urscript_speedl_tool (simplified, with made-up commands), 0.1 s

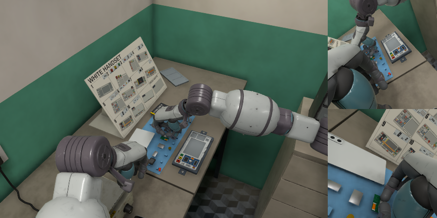R 9 771 721, 0 100 0, -84 0 54, 0, tips 24 47 133, 27 70 135, 9 54 85. L -84 632 424, 0 100 0, -45 0 -89, 30, tips 21 -33 153, 30 -83 155, 6 -83 154. Base. Camera 786, 0 66 75, 100 0 0

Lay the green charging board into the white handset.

right: speedl(in_tool([-0.015, -0.026, -0.045, 0.00, 0.00, 0.00]), a=5)
right: rq_move(255)
right: set_thumb([0.000, 0.000, 0.000])
right: set_index([0.000, 0.000, 0.000])
right: set_middle([0.000, 0.006, -0.015])
left: speedl(in_tool([0.000, 0.000, 0.000, 0.00, 0.00, 0.00]), a=5)
left: rq_move(190)
left: set_thumb([0.000, 0.000, 0.000])
left: set_index([0.000, 0.000, 0.000])
left: set_middle([0.000, 0.000, 0.000])
set_base([0.000, 0.000, 0.00])
